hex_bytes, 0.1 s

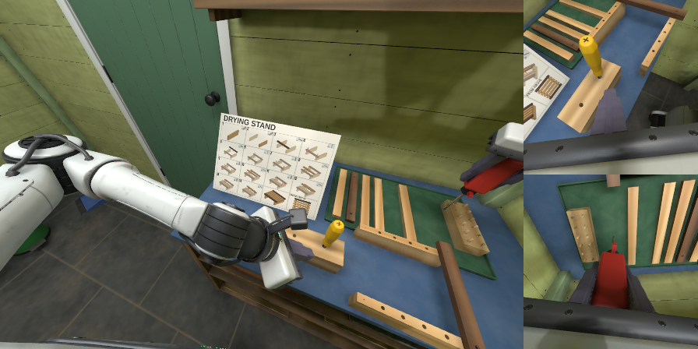R 575 337 316, 20 94 27, -79 -1 61, 42. L 106 421 158, 61 77 17, 26 0 -97, 0. Base. Head 5 45. Camera 1357, 0 71 71, 100 0 0

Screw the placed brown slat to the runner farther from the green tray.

72178987080A7F9825C04800800800800800800FF8800800800800800
